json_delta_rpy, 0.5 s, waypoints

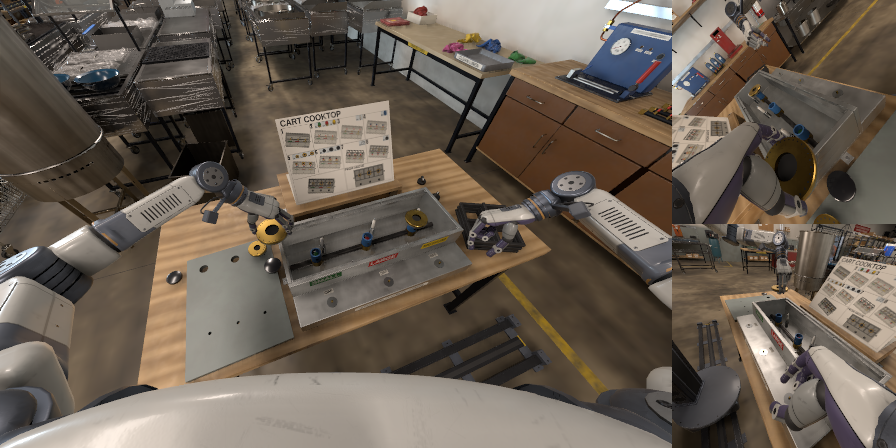R 442 -389 1012, -44 23 -87, 46 89 0, 17, tips 15 24 124, 15 70 125, 6 43 74, -10 40 66, -21 39 59. L 527 193 982, 0 0 -100, -7 100 0, 88, tips 15 3 124, 24 -100 125, 6 -100 125, -10 -43 56, -22 -42 51. Base. Head 0 52. Camera 126 0 1525, 62 0 -79, 0 -100 0

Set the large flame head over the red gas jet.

{"right": {"position": {"x": -0.2, "y": -0.1, "z": -0.5}, "rotation": {"roll": 0.1, "pitch": 0.0, "yaw": 0.0}, "thumb": {"thumb_x": -0.2, "thumb_y": 0.1, "thumb_z": 0.0}, "index": {"index_x": -0.2, "index_y": -1.0, "index_z": 0.2}, "middle": {"middle_x": -0.1, "middle_y": 0.2, "middle_z": 0.3}, "ring": {"ring_x": 0.0, "ring_y": 0.1, "ring_z": 0.0}, "little": {"little_x": 0.3, "little_y": 0.0, "little_z": 0.1}}, "left": {"position": {"x": 31.6, "y": -195.2, "z": 1.4}, "rotation": {"roll": 0.0, "pitch": 0.0, "yaw": -0.5}, "grip": 0.77, "thumb": {"thumb_x": 0.9, "thumb_y": -25.9, "thumb_z": 0.5}, "index": {"index_x": -1.0, "index_y": 13.0, "index_z": 2.0}, "middle": {"middle_x": 0.0, "middle_y": 10.4, "middle_z": -0.1}, "ring": {"ring_x": -0.3, "ring_y": 0.6, "ring_z": 0.3}, "little": {"little_x": 0.6, "little_y": 0.5, "little_z": 0.8}}, "base": {"forward": 0.1, "left": -0.2, "turn_left": 0.0}}
